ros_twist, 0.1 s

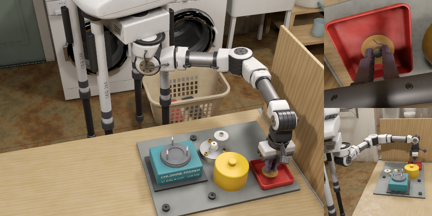R 829 135 50, -1 -1 -100, -31 -95 1, 14. Base. Camera 1411 -679 1110, -64 41 -65, 54 84 0

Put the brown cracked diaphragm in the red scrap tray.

twist: {linear: {x: 0.002, y: 0.002, z: -0.044}, angular: {x: 0.00, y: 0.00, z: 0.00}}
gripper: {position: 0.000}
cmd_vel: {linear: {x: 0.000, y: 0.000}, angular: {z: 0.00}}
